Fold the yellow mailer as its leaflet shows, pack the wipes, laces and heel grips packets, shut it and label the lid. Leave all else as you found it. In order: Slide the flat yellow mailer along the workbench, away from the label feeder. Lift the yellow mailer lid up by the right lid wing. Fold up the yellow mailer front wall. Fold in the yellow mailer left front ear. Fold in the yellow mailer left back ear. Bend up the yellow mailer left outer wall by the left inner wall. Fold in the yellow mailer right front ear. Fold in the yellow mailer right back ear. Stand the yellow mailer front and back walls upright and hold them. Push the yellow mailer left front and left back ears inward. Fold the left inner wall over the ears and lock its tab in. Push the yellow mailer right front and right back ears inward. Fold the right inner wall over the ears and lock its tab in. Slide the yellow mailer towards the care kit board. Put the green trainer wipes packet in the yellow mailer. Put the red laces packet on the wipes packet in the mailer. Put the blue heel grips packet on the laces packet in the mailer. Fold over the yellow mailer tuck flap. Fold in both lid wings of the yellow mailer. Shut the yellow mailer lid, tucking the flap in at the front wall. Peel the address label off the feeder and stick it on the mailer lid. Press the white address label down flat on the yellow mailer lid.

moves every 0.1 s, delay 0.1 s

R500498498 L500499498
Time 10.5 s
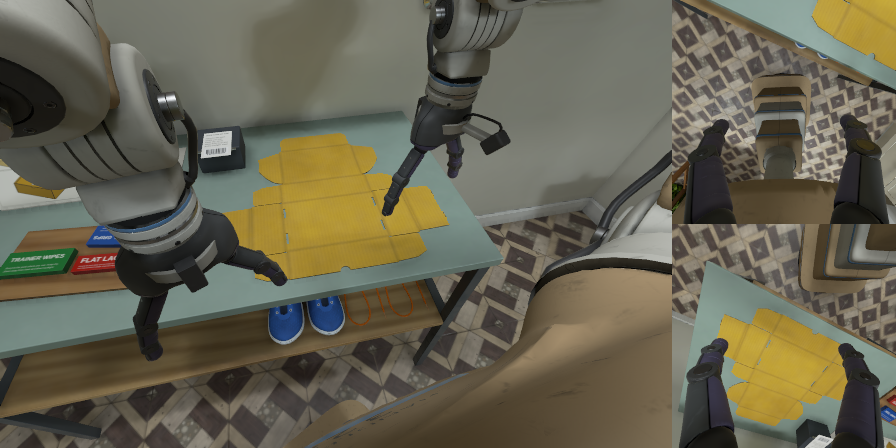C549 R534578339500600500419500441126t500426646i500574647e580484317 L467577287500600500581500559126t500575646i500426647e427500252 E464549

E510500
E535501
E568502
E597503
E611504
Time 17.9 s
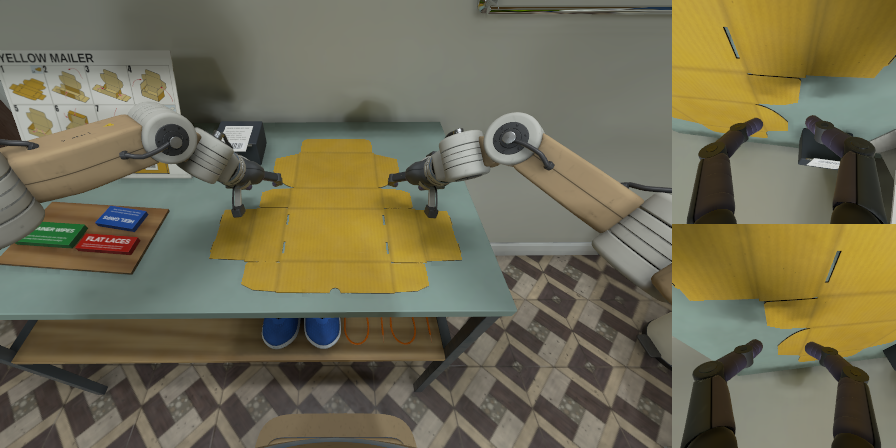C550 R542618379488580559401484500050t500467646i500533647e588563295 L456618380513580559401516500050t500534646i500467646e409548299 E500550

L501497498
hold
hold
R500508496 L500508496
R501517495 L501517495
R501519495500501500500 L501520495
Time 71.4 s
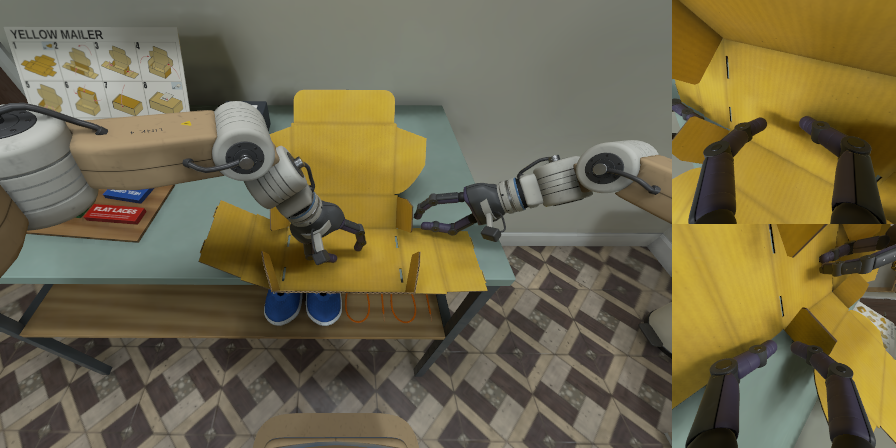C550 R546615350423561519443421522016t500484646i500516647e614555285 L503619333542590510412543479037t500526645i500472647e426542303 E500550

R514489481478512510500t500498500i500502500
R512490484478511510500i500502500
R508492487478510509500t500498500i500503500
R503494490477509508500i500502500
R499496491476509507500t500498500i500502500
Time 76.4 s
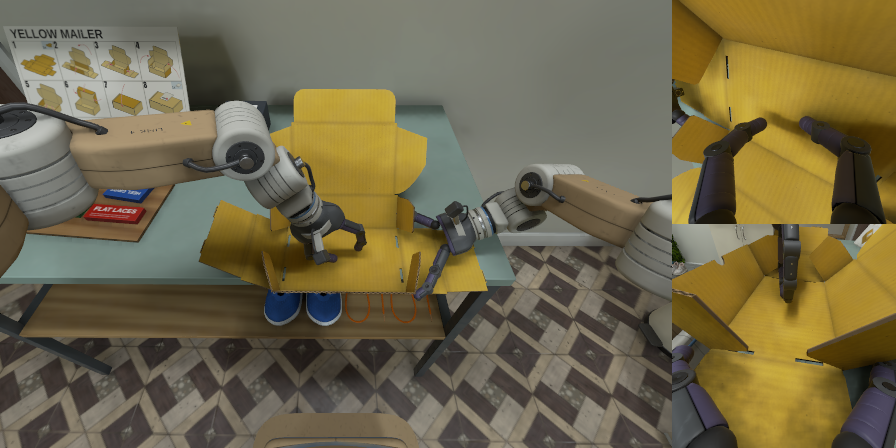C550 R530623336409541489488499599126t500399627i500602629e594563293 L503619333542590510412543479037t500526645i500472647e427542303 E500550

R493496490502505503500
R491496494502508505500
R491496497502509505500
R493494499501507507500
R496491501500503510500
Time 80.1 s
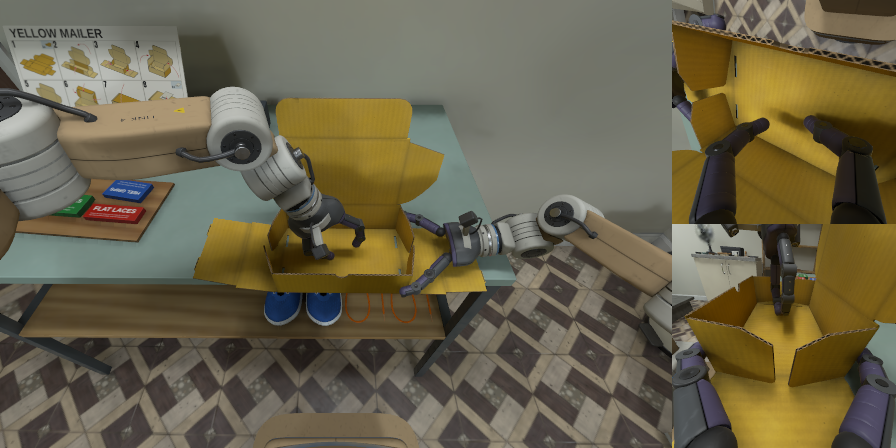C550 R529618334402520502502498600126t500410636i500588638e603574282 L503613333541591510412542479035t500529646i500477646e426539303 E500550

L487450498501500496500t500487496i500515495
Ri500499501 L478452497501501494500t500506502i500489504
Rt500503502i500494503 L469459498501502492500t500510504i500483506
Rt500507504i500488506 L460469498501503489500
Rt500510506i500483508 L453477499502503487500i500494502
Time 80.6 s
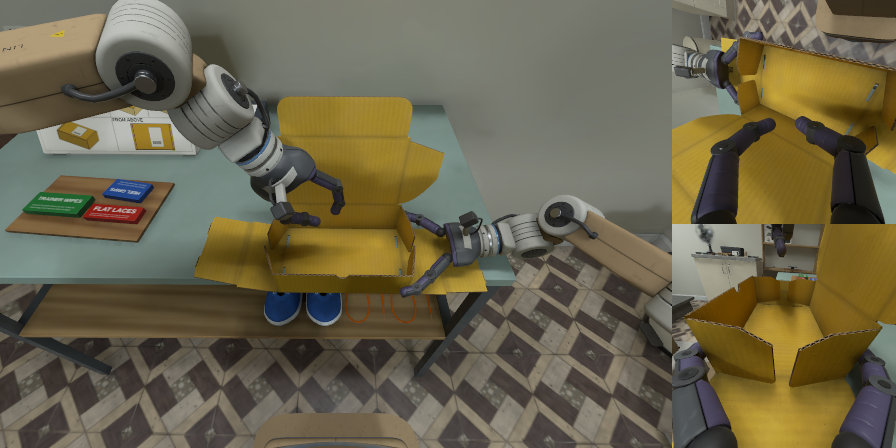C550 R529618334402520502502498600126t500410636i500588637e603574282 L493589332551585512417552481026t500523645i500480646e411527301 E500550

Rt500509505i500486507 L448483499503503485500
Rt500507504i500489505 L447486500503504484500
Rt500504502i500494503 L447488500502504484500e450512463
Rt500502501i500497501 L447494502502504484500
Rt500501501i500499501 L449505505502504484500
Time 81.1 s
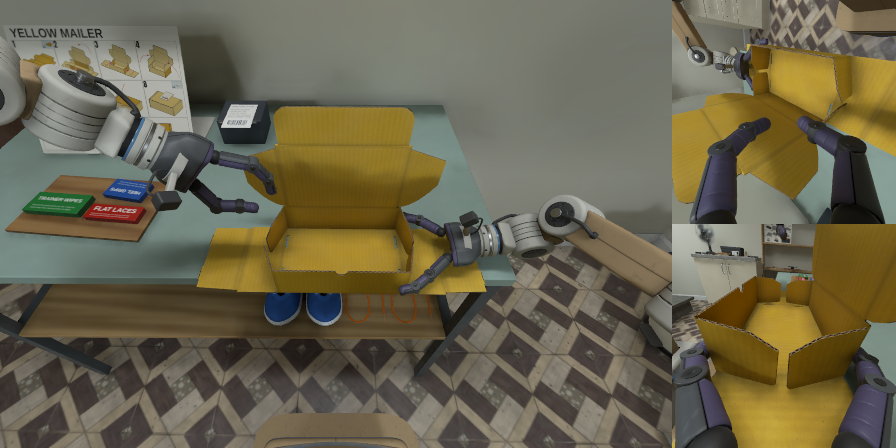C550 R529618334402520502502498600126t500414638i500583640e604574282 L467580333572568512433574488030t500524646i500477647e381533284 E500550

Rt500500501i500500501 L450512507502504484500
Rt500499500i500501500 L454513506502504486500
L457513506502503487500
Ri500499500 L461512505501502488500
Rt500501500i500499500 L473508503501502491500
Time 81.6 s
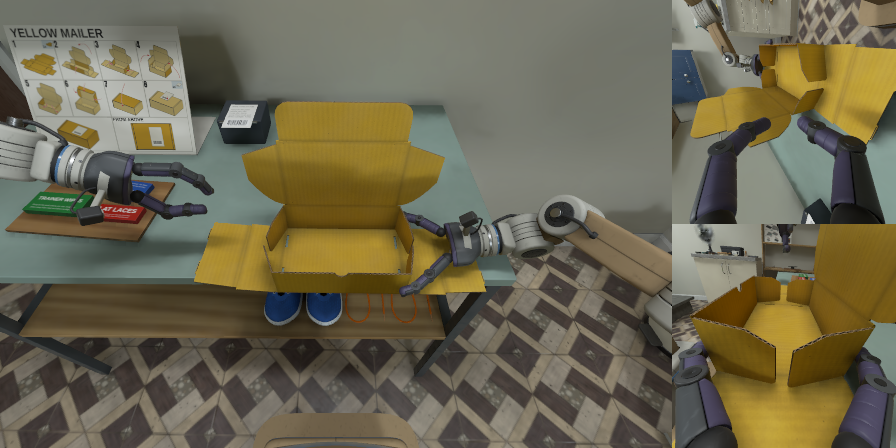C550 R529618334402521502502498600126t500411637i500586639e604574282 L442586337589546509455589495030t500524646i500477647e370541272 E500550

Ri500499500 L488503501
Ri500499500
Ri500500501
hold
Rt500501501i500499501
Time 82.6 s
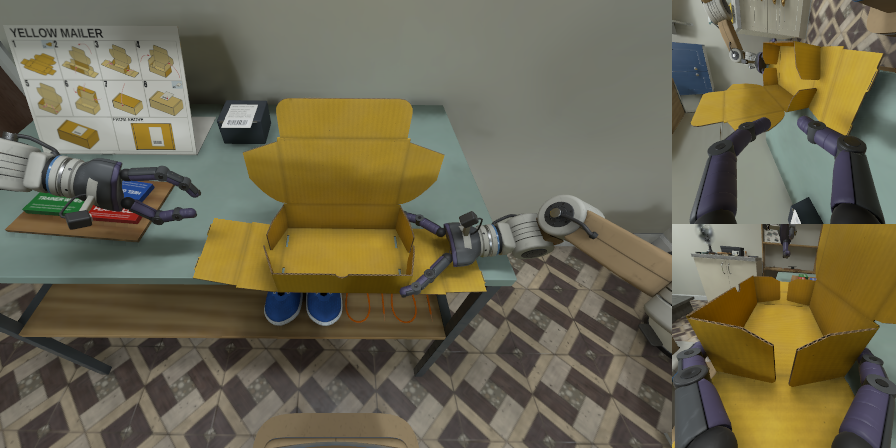C550 R529618334402521502502498600126t500410637i500588638e604574282 L438589337590542509460590483030t500524646i500477647e370543272 E500550

L512507496474486503500
L512507496473486503500
L512507497473486503500e506500508
L513508497473485503500
L513507498474485503500
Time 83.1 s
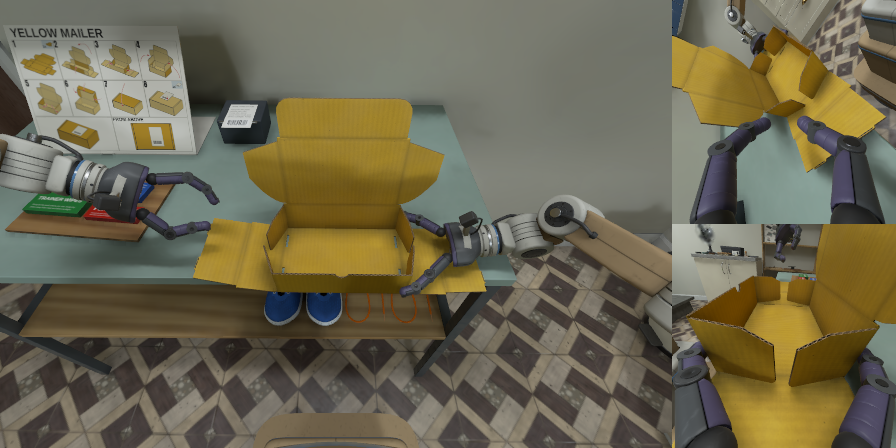C550 R529618334402521502502498600126t500410637i500588638e604574282 L444594336585552509466567434030t500524646i500477647e372545274 E500550

L512507497474486503500
L512508497474486503500
L512508497474486503500
L513508497474486503500
L515510498475487503500
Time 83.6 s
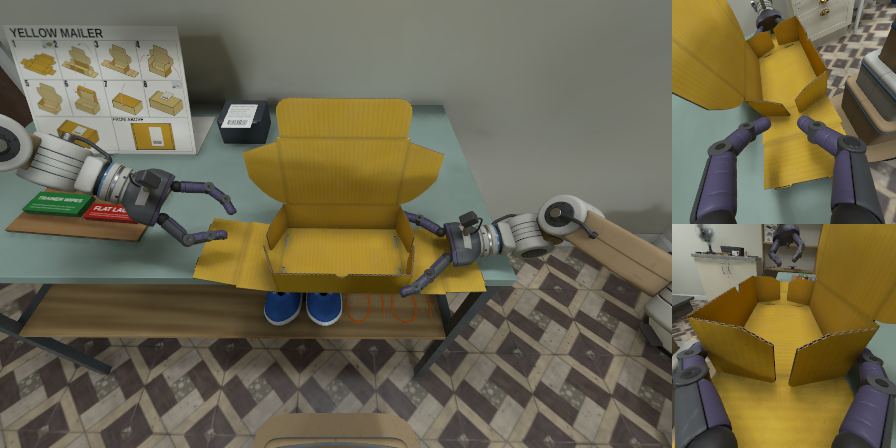C550 R529618334402521502502498600126t500410637i500588638e604574282 L450599335581559504486525404030t500524646i500477647e376547279 E500550

L518514497479488504500
L525521498488493506500
L531525498496497506500
L532521498500499504500
L530514498
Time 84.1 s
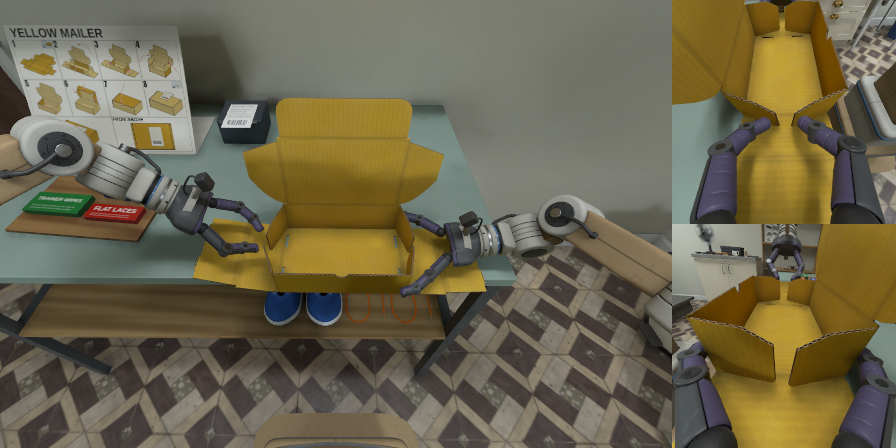C550 R529618334402521502502498600126t500410637i500588638e604574282 L463610335575566499499499400030t500524646i500477647e385552286 E500550

L523507499501500501500
L516504499
L508501498
L502499498500500500500
hold
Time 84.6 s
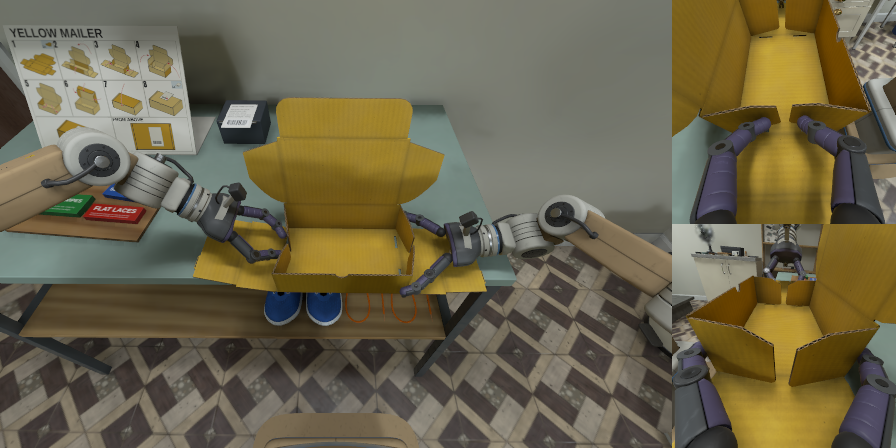C550 R529618334402521502502498600126t500410637i500588638e603574282 L472614334574567499499500400030t500524646i500477647e391556289 E500550

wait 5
L499498499
hold
hold
hold
L508501498500500497500t500501500i500499500
L515502498500500493500t500504500i500496500
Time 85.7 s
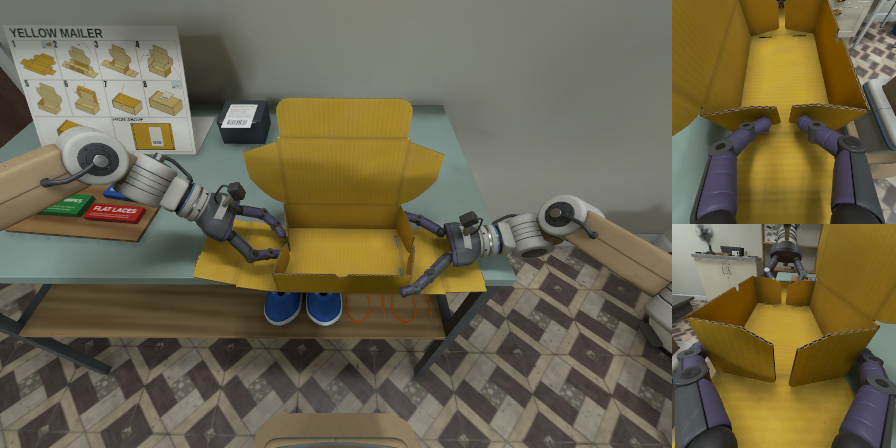C550 R529618334402520502502498600126t500410637i500588638e603574282 L471613334574567499499500400030t500524646i500477647e391556289 E500550

L514501499
L510500499501500498500t500507500i500493499
L508499498t500506500i500493499e505499504
L507499498t500508500i500491500
L506498499500500499500t500507500
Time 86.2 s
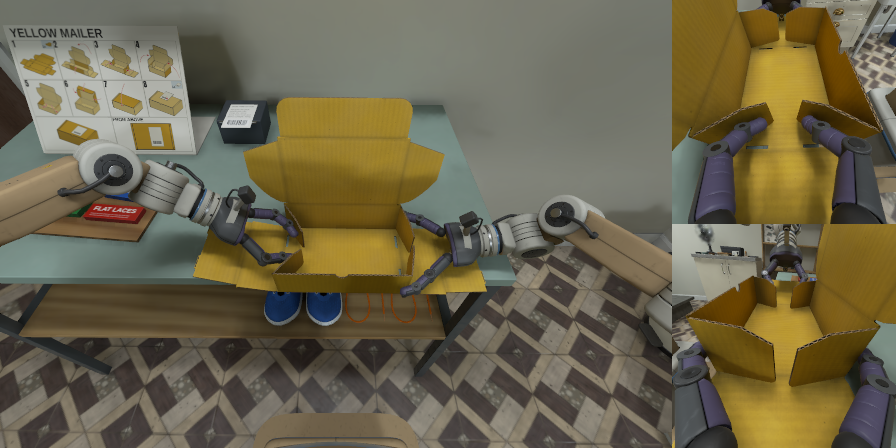C550 R529618334402521502502498600126t500410636i500588638e603574282 L478614334578562499499500400042t500530646i500471646e393559289 E500550

L505499499t500508500i500491500
L504499499500500500500t500507500
L504499498t500508500i500491500
L504498498i500493500
L504498499t500507500i500491500
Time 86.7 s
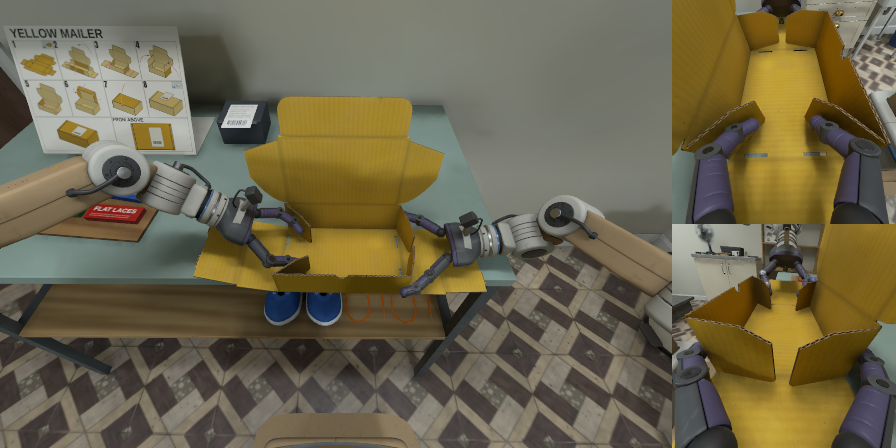C550 R529618334402520502502498600126t500410636i500589637e603574282 L480614334579562499499500400061t500539646i500462646e394559290 E500550

L503498499
L503499499t500507500i500492500
L503499498i500494500
L503499498t500506500i500493500
hold
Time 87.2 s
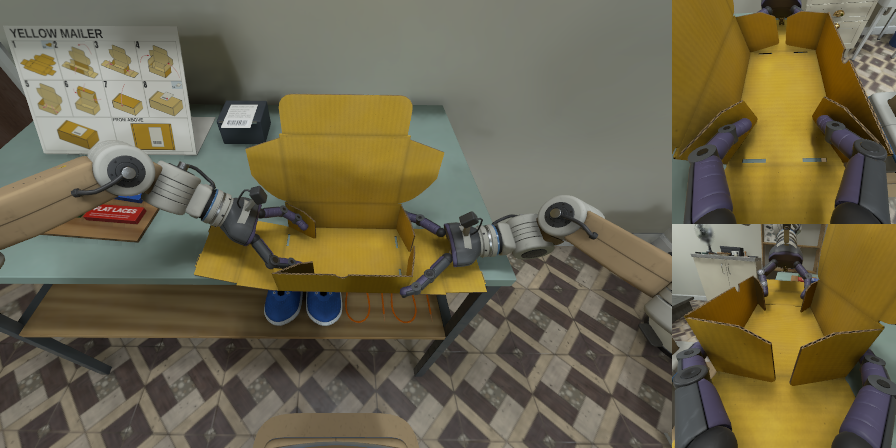C550 R529618334402520502502498600126t500410636i500590637e603574282 L482614334579562499499500400078t500547646i500453646e395559290 E500550

L502498499t500502500i500497500
L502498499t500500501i500501500
L502498499t500501500i500500501
L502499499
L503499499t500505500i500496500
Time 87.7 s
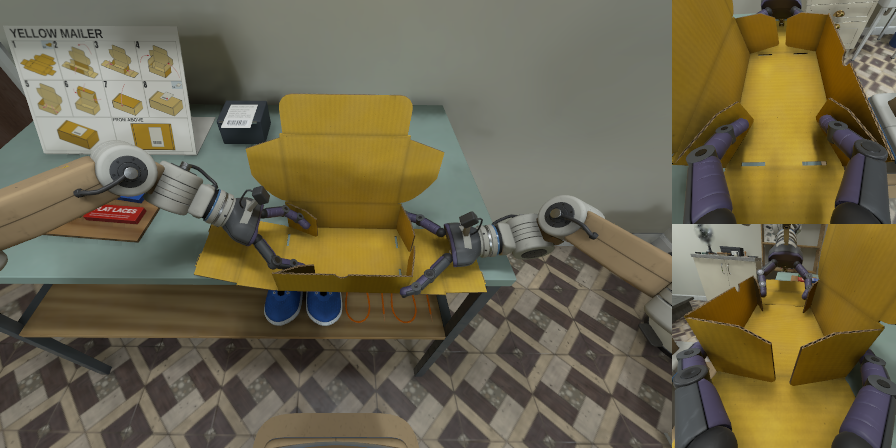C550 R529618334402520502502498600126t500410636i500590637e603574282 L483614334579562499499500400083t500550646i500450646e396560290 E500550

Lt500505500i500495500
L502498498t500505500i500495499
hold
Lt500503500i500497499
L500499499t500502500
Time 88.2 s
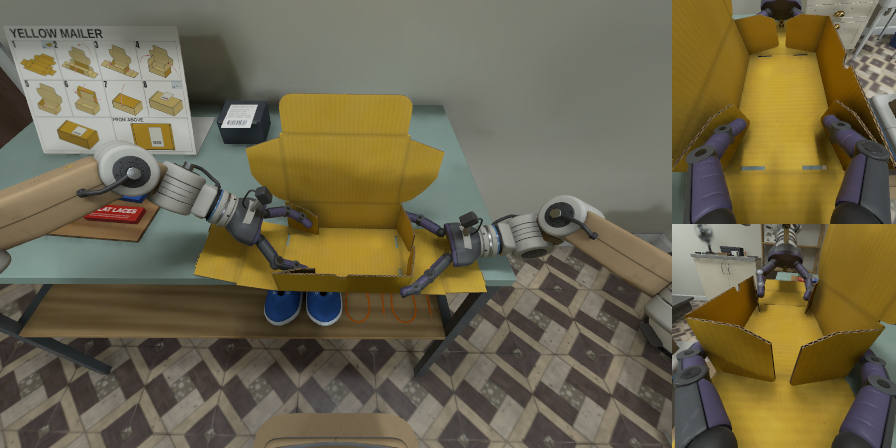C550 R529618334402520502502498600126t500410636i500590637e603574282 L484614334579562499499500400091t500554646i500447647e396560290 E500550

hold
hold
L492498499t500499500i500499500
L485497499t500489500i500515500
L481496499t500476499i500535497
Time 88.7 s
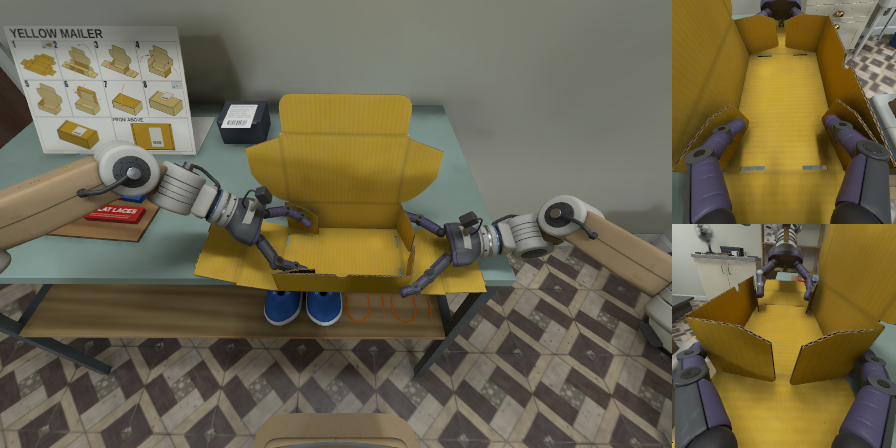C550 R529618334402520502502498600126t500410636i500590637e603574282 L483614334579562499499500400092t500555646i500446646e396560290 E500550

L482496499t500464494i500551488
L480495500t500465491i500546484
L478494500t500480494i500526490
L477493499t500499500i500500501
L476493498t500510505i500482509
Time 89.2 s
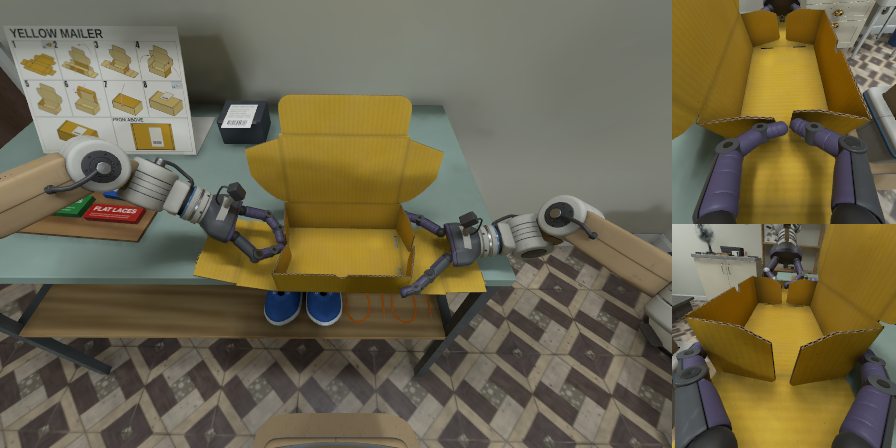C550 R529618334402520502502498600126t500410636i500590637e603574282 L472612335579562499499500400000t500513639i500499634e390557287 E500550

L475493499t500526506i500462511
L476493499502501500500t500512504i500477508
L476493499510506498500t500515502i500478504
L477492499518511496500t500520500i500493501
L477492499522513495500t500510500e486492490
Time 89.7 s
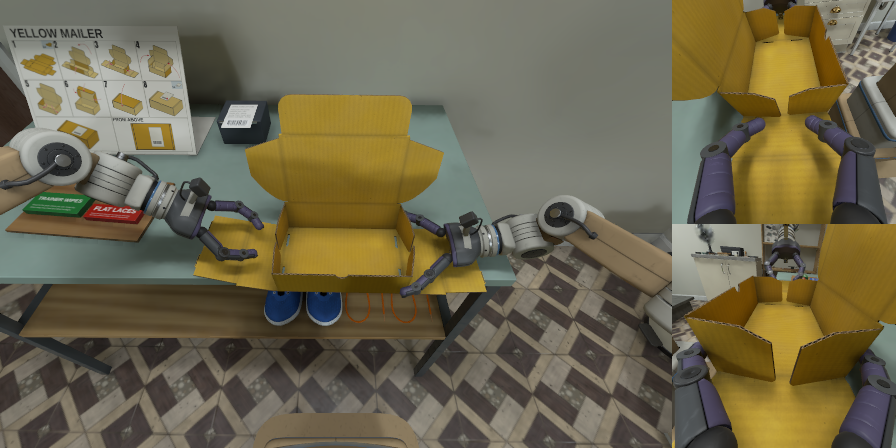C550 R529618334402520502502498600126t500410636i500590637e603574282 L459609335579561500495506400047t500533646i500469646e383554283 E500550

L478492499522512495500t500500499i500501500
L477492499523512495500t500490500i500502500
L478492500523513495500t500488500i500505500
L477493500523513495500t500497500i500506499
L478493500523513495500t500489498i500521495
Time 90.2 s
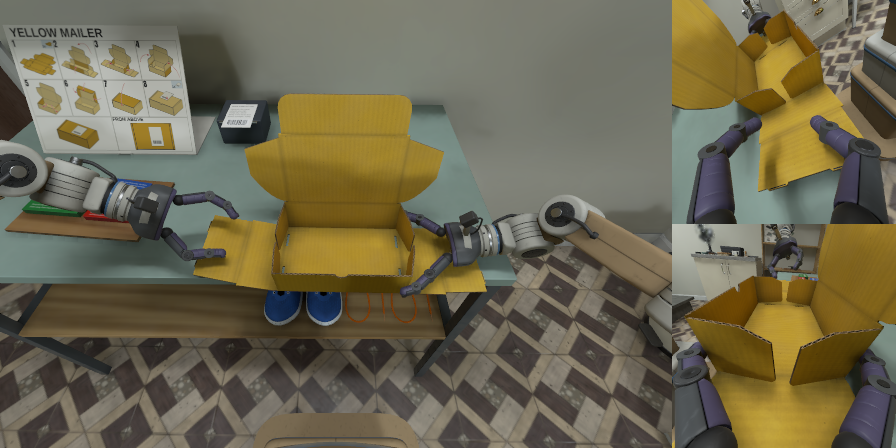C550 R529618334402521502502498600126t500410636i500590637e604574282 L447605335585552505476547415054t500537646i500467647e376550277 E500550

L480494500524512496500t500495500i500503500
L484496501526511497500i500501501
L485497502527511497500t500497501
L485498502526511497500t500495499i500507499
L486498502525510497500t500486496i500522493
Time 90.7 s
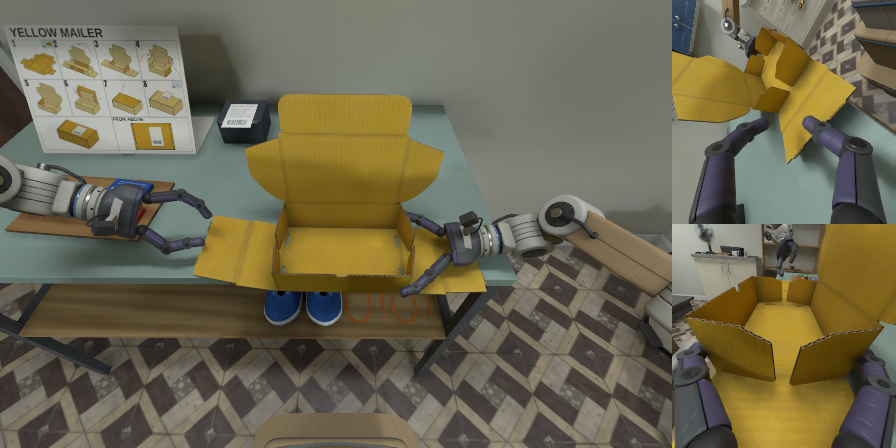C550 R529618334402521502502498600126t500410636i500590637e604574282 L437603336590543507465581452038t500529646i500475646e373548275 E500550

L487498502523509497500t500499500i500502500
L489498502521508497500t500493499i500508498
L491498501518507498500t500503503i500489504
L495498500510504499500
hold
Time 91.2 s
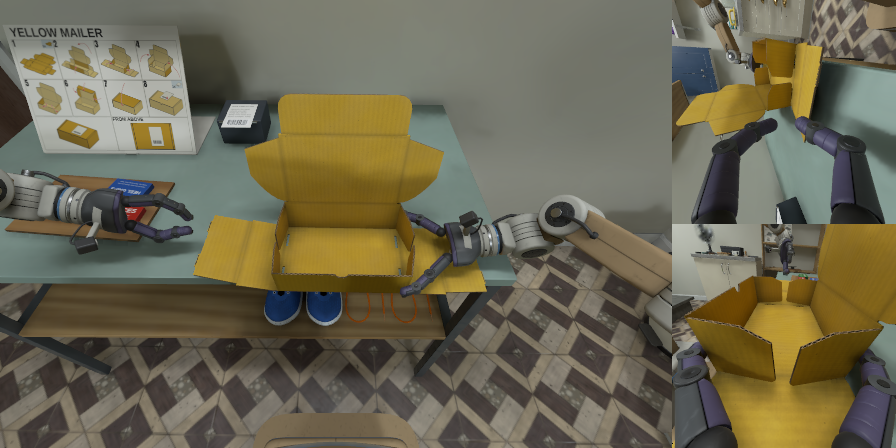C550 R529618334402521502502498600126t500410636i500590637e604574282 L430603338593535508465594494019t500520645i500485644e374548276 E500550

Lt500501500
hold
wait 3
L502499499
hold
hold
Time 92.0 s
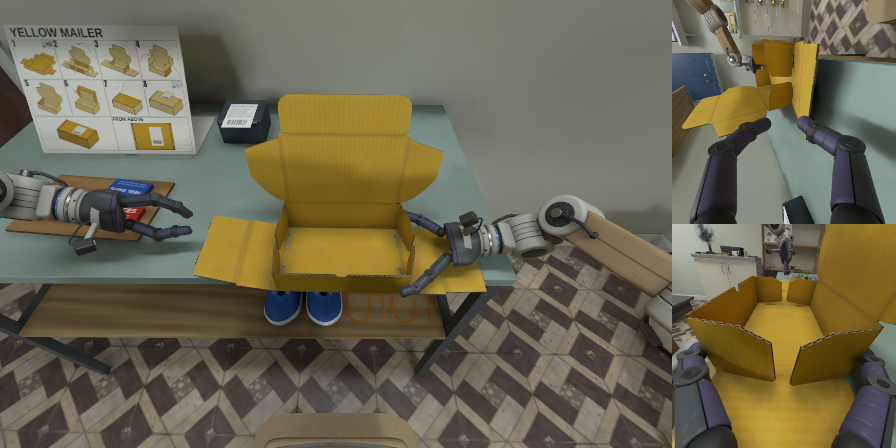C550 R529618334402521502502498600126t500410636i500590637e604574282 L430602338594534508466594497029t500523646i500477647e375548276 E500550

L501498498
hold
L501507499501500500500
L502522501
L511527504
L526519509
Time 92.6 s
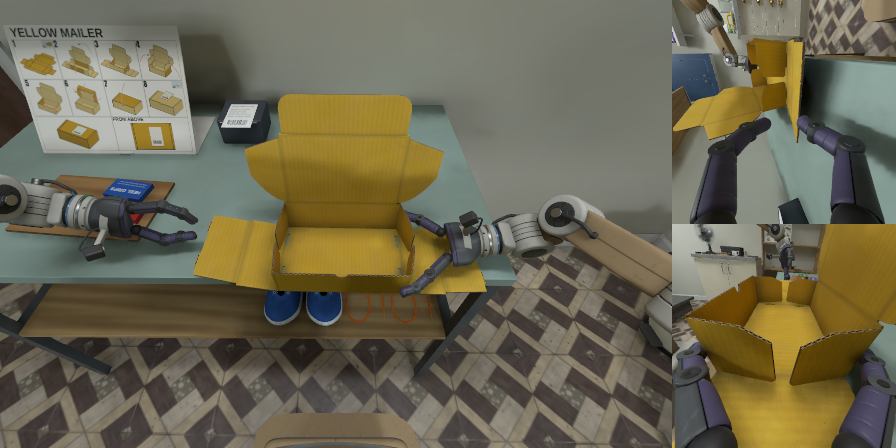C550 R529618334402521502502498600126t500410636i500590637e604574282 L430609339594534508466594497029t500523646i500477647e377551278 E500550

L531503508500499499500i500501500
L523484503501499497500
L516472499501500496500t500497499i500504499
L515469498501500495500t500494498i500509497
L519471498500500494500t500498499i500503499
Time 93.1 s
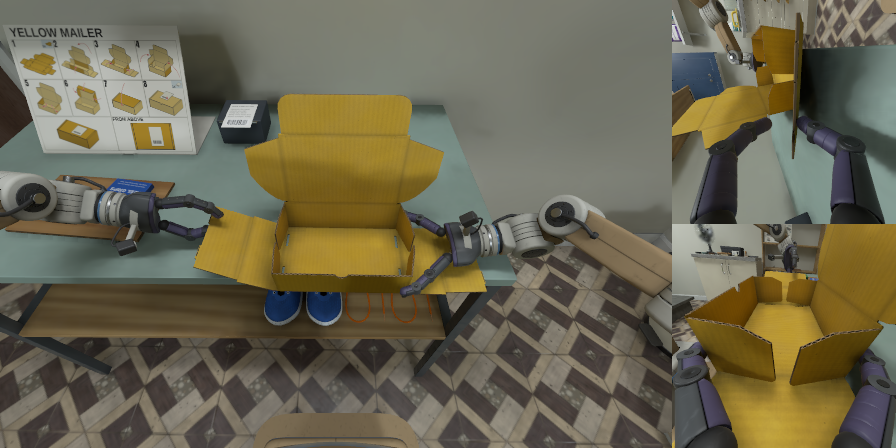C550 R529618334402521502502498600126t500410636i500590637e604574282 L443605342595530508470595498026t500522646i500479646e379554280 E500550

L521473498500500494500t500496499i500507498
L524476498501500494500t500502502i500496502
L527481498501500494500t500502502
L530484498501501493500t500503502
L532487498500502493500t500502501e511507507
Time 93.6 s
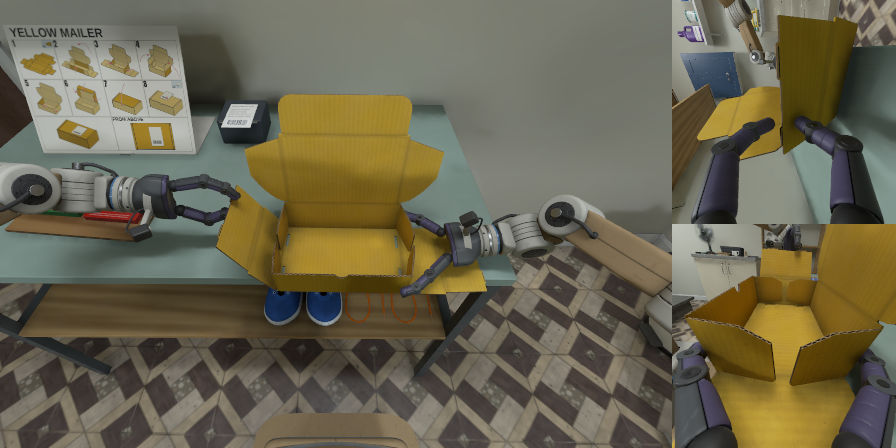C550 R529618334402521502502498600126t500410636i500590637e604574282 L455593341598520508480598499024t500521646i500481646e378556278 E500550

L531494498501502491500t500504500i500497500
L530505498501503489500
L523514499500504489500t500506500i500495500
L510517499500504493500t500505500
L501517499500503497500t500507500i500496500
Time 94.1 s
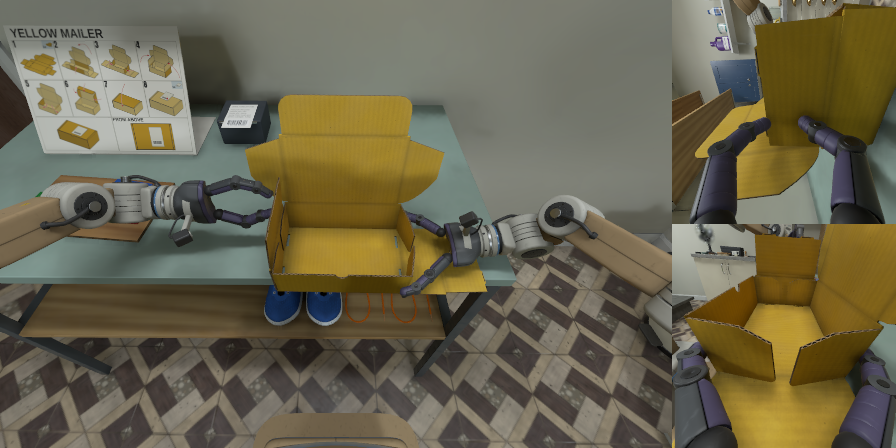C550 R529618334402521502502498600126t500410636i500590637e603574282 L469594341600503502497600500033t500526646i500476647e387564282 E500550

L498515499501503498500i500497500
L499515498t500507500i500496500
L500517499500501501500
L501515499500500502500t500509500i500495500
L501514499500500503500
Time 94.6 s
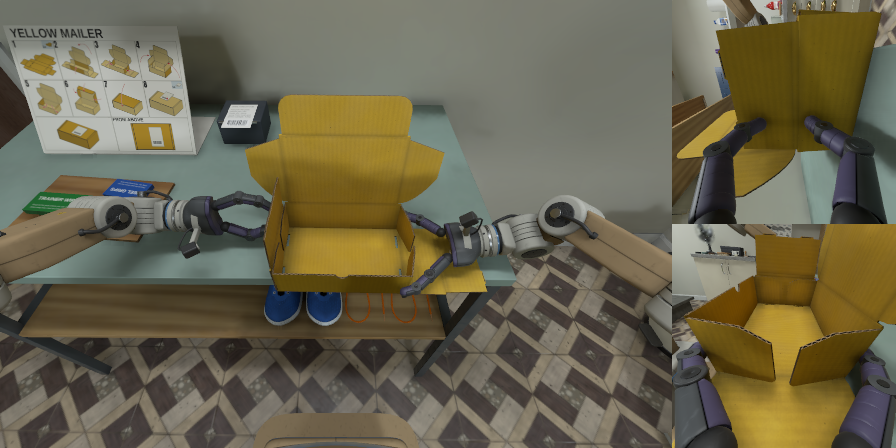C550 R529618334402521502502498600126t500410636i500590637e604574282 L468604341600501498499600501045t500533646i500471647e395567286 E500550

L501511498t500502500i500497500
Lt500497500
Lt500495500
hold
hold
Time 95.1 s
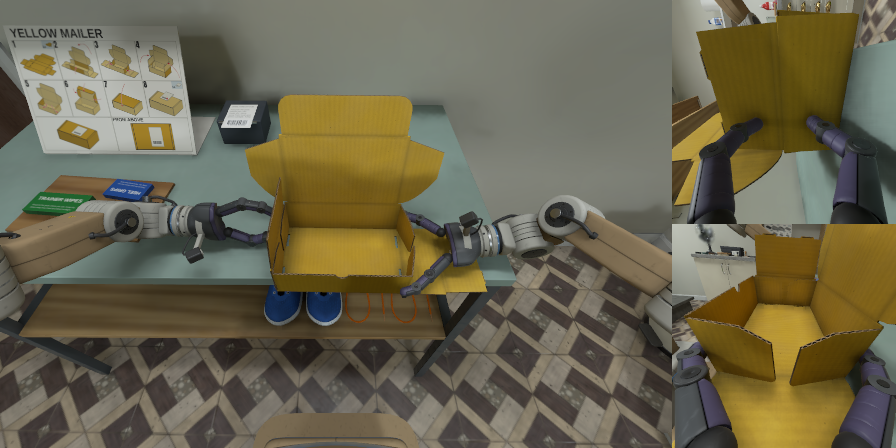C550 R529618334402520502502498600126t500410636i500590637e603574282 L468608341600503498497600500050t500534646i500467647e398569287 E500550

L503494498502499509500t500501500i500499499
L506490498503499517500i500498499
L507488497504500520500
L508489497504500521500t500502500i500496500
L508491496505499521500t500501500i500496501
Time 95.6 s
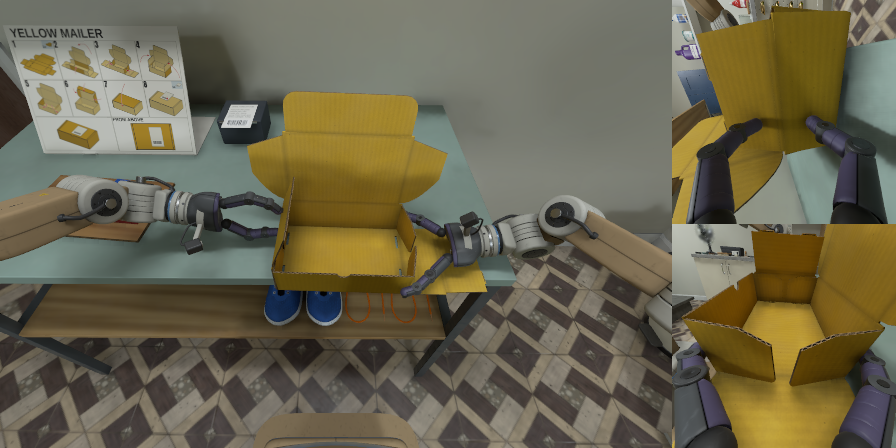C550 R529618334402520502502498600126t500409636i500590637e604574282 L471605341597526500474596505051t500534646i500467645e390560286 E500550

L507494496505498520500t500502500i500496501
L508494496506498521500t500501500i500496502
L509495497506498521500i500496502
L509497497507498521500
L509500496507497521500i500497501
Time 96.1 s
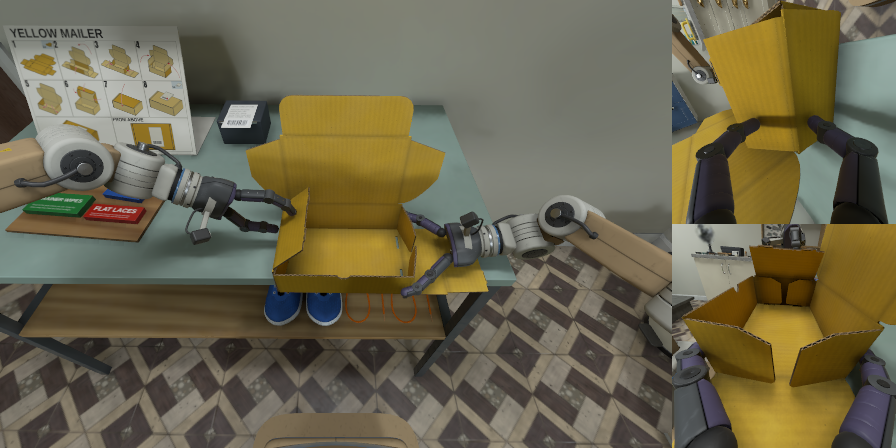C550 R529618334402520502502498600126t500409636i500590637e604574282 L474603340581559508441580512056t500536646i500463647e386547288 E500550

L508501496508496521500e514478513
L508501497508495521500
L508502497508495521500i500500501
L507503497508494521500i500501500
L506503497509493520500i500502500
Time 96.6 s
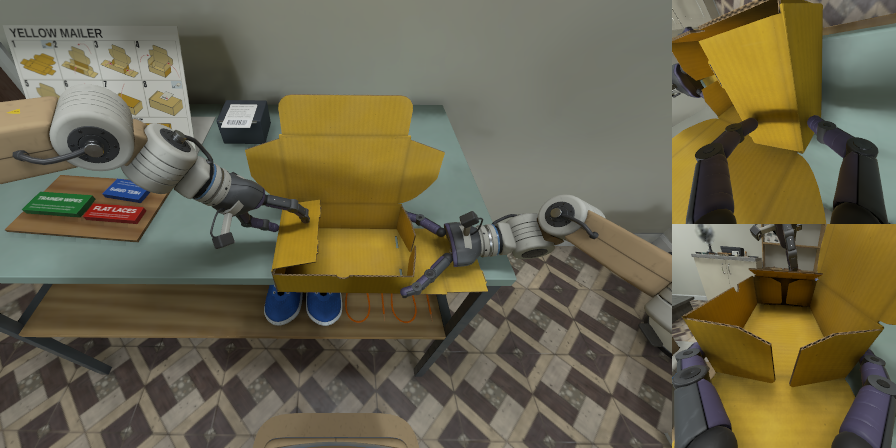C550 R529618334402520502502498600126t500409636i500590637e603574282 L477605339553581524415550516058t500536646i500461647e393537293 E500550

L506503498510493520500
L506504498510493519500i500503499
L505504499510492519500
L504504499510492517500
L503504498510492515500t500499500e554487507
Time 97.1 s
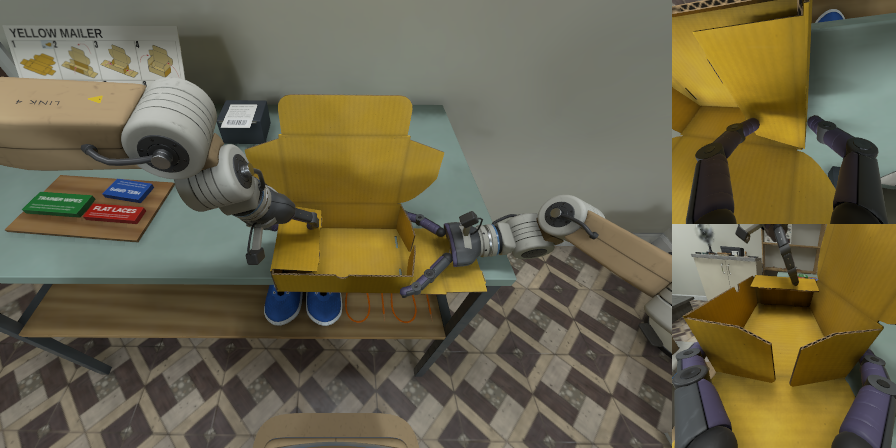C550 R529618334402520502502498600126t500410636i500590637e603574282 L478607340519588544402516510056t500536646i500463646e412529301 E500550

L502505498509492513500t500499500e554487503
L500505499510492512500t500499500e553491499
L499506497512493510500t500494499i500509499e550496496
L497507497514494507500t500485497i500523496e543501494
L496508497512496505500t500474492i500539487e534505494
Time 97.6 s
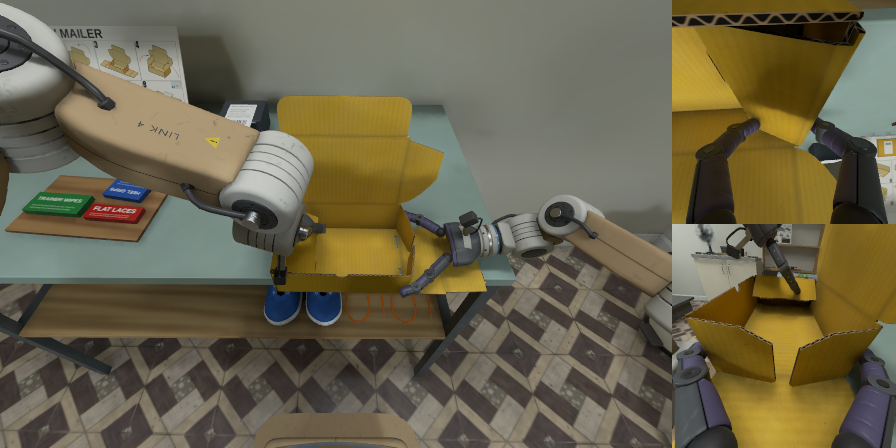C550 R529618334402520502502498600126t500410636i500589637e603574282 L478610340494578562400495497051t500533646i500465646e438523302 E500550

L496507497509498502500t500469488i500545479e524507496
L498508497506500500500t500477491i500528487
L499509497505500500500t500483495i500512496
L498510497504500500500t500497500i500500502
L497512497502501499500t500506503i500487508
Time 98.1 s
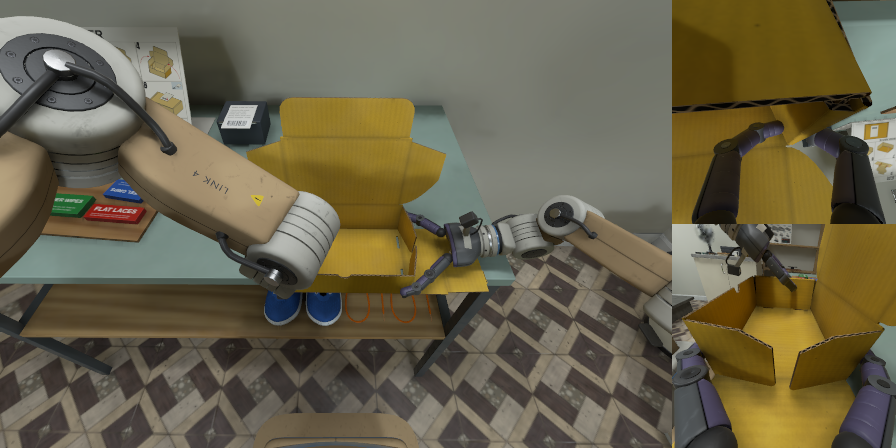C550 R529618334402520502502498600126t500410636i500590637e603574283 L476612341490567574400492494012t500520643i500492638e450526301 E500550

L496511498501501498500t500502502i500493506
L495506499502501499500t500497500i500503501
L495503498502501499500t500488496i500517494
L496503498502501499500t500485494i500523490
L495502498501502498500t500478490i500532482
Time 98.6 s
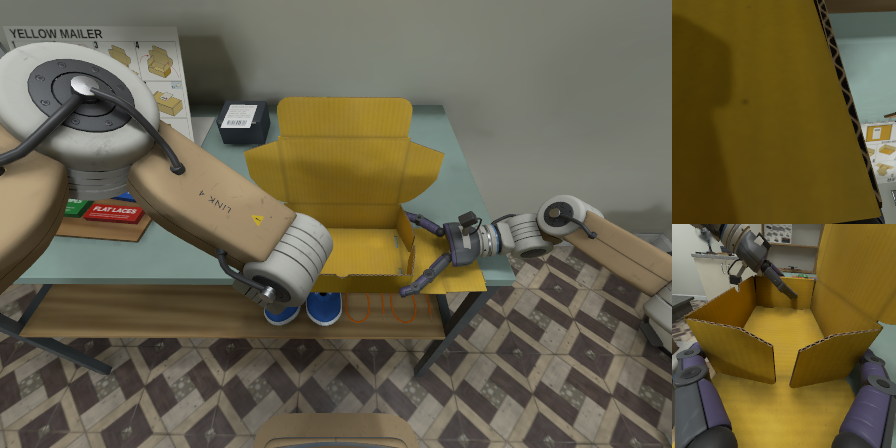C550 R529618334402520502502498600126t500410636i500589637e603574282 L475616340494564576400495496018t500520644i500486644e450530300 E500550

L495502499500502498500t500476489i500535479
L495502499500502498500t500475488i500537476
L494502499499502498500
L494503499499502499500i500538475
L494503499499502499500t500478489
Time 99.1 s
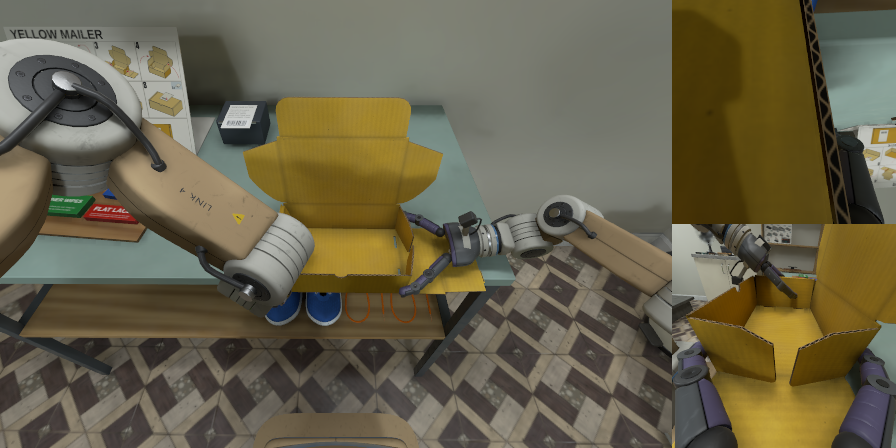C550 R529618334402520502502498600126t500410637i500589637e602574282 L474616340500564577400499500013t500516643i500486644e446530302 E500550

hold
hold
Li500535477
L498502498t500478490i500533479
hold
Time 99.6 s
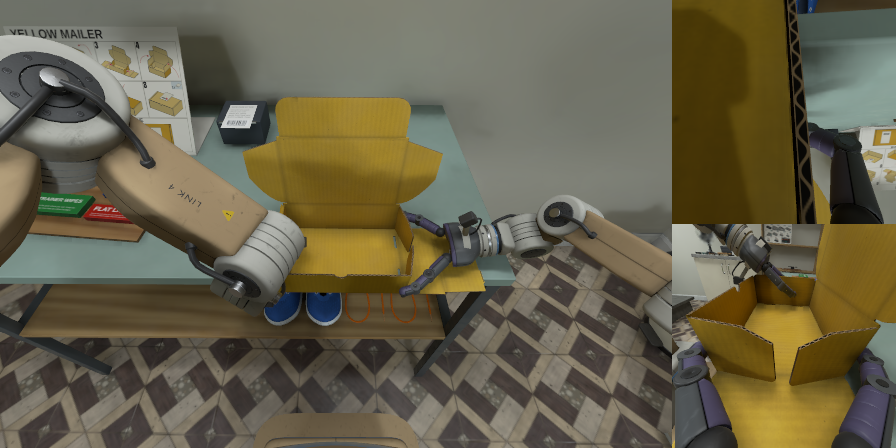C550 R529618334402520502502498600126t500410637i500589638e603574282 L473617340501564577400500502003t500513641i500494641e443530302 E500550

L499502498
hold
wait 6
L499502499500500499500
L498502499500500496500
L498502499499500492500
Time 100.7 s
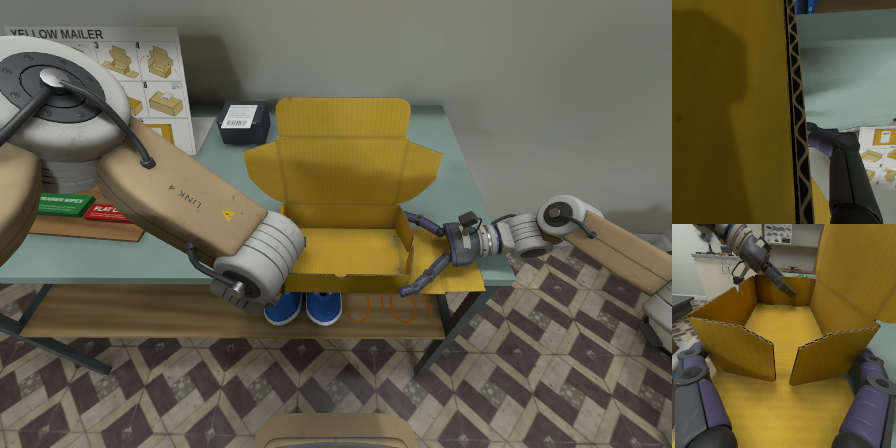C550 R529618334402520502502498600126t500410637i500589638e603574283 L473617340502563577400501502002t500513642i500493642e443530302 E500550

R499498499 L498502499499500491500
L498501499499500490500
L498501499499500490500t500478488i500534476e470504503
L498500499499500491500
L499500499500500493500
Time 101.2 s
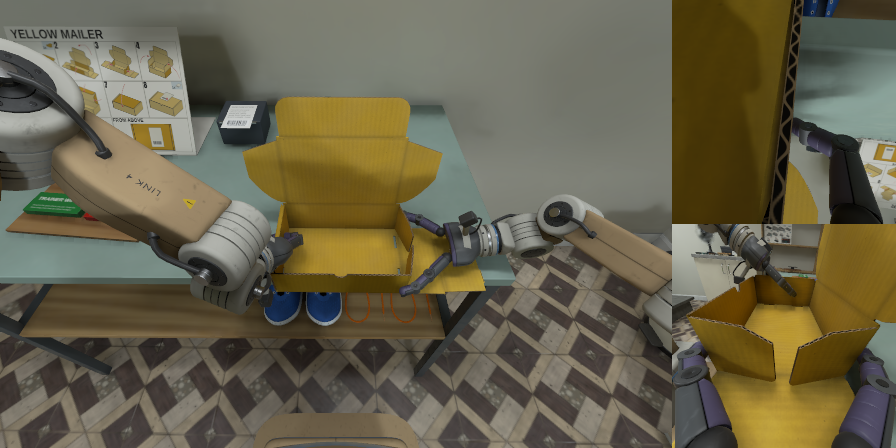C550 R529618334402520502502498600126t500410637i500589638e603574283 L473616340512563577401517501003t500512642i500493643e433529304 E500550

L499500499500500497500
hold
hold
Rt500501500i500499500 L500501498500500503500
Rt500499500i500499500 L500502498500500507500t500480490i500533477
